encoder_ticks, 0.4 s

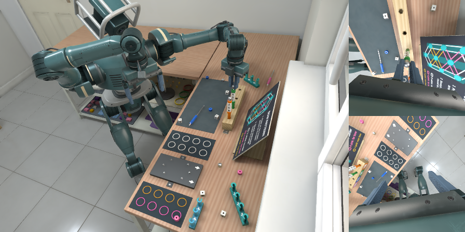R joints 134 13 -102 79 -48 98 -116, 416 -17 1100, 0 0 -100, 0 -100 0, 110. L joints 94 74 -76 105 97 -108 138, 406 384 944, 0 -1 -100, 96 27 -1, 15. Torso joints 272. Base. Camera 1105 -186 1638, -68 25 -69, 46 88 -13
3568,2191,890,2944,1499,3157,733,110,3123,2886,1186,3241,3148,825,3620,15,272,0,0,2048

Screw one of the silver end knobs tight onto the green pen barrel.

3568,2192,890,2944,1499,3157,733,110,3114,2889,1183,3245,3143,835,3619,0,272,0,0,2048
